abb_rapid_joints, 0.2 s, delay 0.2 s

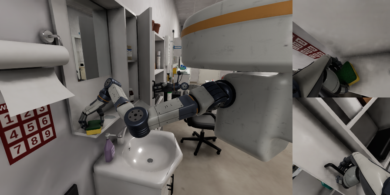R joints 67 23 -66 75 -102 13 -106, 611 83 1167, 8 99 -11, 100 -8 -1, 18, tips 15 29 124, 21 62 125, 4 62 125, -12 62 122, -27 64 109. L joints 37 68 -15 85 32 -99 68, 426 546 1062, 1 1 -100, -23 -97 -2, 54, tips 15 -11 125, 21 -79 125, 4 -80 125, -12 -80 122, -27 -80 109. Torso joints 642. Camera -251 609 1375, 85 -45 -27, -48 -88 -2
T_ROB_R: MoveAbsJ [66.9,23.5,-66.3,75.2,-102.2,13.0,-105.5], vmax, fine, tool0;
T_ROB_R: g_MoveTo 17.7;
T_ROB_R: Set_thumb [15.3,29.1,124.1];
T_ROB_R: Set_index [20.9,61.9,125.4];
T_ROB_R: Set_middle [4.1,61.8,125.1];
T_ROB_R: Set_ring [-12.4,62.1,121.8];
T_ROB_R: Set_little [-27.3,63.7,108.9];
T_ROB_L: MoveAbsJ [37.0,67.8,-15.4,85.3,31.8,-99.3,68.5], vmax, fine, tool0;
T_ROB_L: g_MoveTo 53.9;
T_ROB_L: Set_thumb [15.0,-10.5,124.6];
T_ROB_L: Set_index [21.0,-79.1,125.2];
T_ROB_L: Set_middle [4.1,-79.8,125.4];
T_ROB_L: Set_ring [-12.5,-80.4,121.6];
T_ROB_L: Set_little [-27.2,-80.3,109.3];
Set_torso [641.8];

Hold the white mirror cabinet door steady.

T_ROB_R: MoveAbsJ [66.9,22.6,-66.2,74.4,-103.3,13.1,-104.8], vmax, fine, tool0;
T_ROB_R: g_MoveTo 5.5;
T_ROB_R: Set_thumb [15.4,34.8,124.1];
T_ROB_R: Set_index [21.0,53.8,125.4];
T_ROB_R: Set_middle [4.1,54.4,125.1];
T_ROB_R: Set_ring [-12.4,53.0,121.8];
T_ROB_R: Set_little [-27.5,57.2,108.9];
T_ROB_L: MoveAbsJ [36.3,67.5,-15.6,85.0,31.7,-98.6,68.9], vmax, fine, tool0;
T_ROB_L: g_MoveTo 45.0;
T_ROB_L: Set_thumb [15.3,-18.1,124.2];
T_ROB_L: Set_index [21.0,-73.7,124.7];
T_ROB_L: Set_middle [4.1,-75.9,124.9];
T_ROB_L: Set_ring [-12.5,-72.7,121.6];
T_ROB_L: Set_little [-27.3,-74.1,109.3];
